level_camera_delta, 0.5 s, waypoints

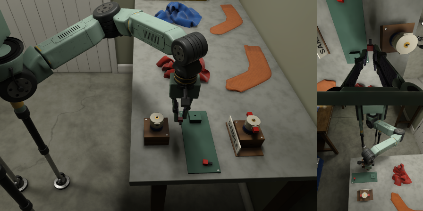R 93 599 530, 1 100 0, -100 1 4, 15. Base. Camera 683, 3 73 68, 100 -4 0

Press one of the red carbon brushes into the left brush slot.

R428488540500491502485 B501500500
